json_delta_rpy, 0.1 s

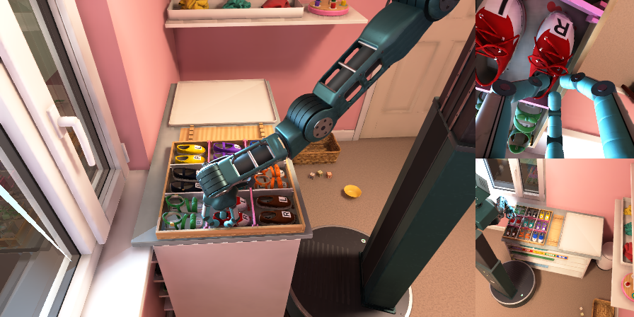R 467 240 49, 0 0 -100, -15 99 0, 17, tips 0 -17 152, 15 9 152, -15 9 152. Base. Camera 280 766 758, 19 -74 -65, -97 -25 -1

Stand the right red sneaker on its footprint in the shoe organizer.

{}
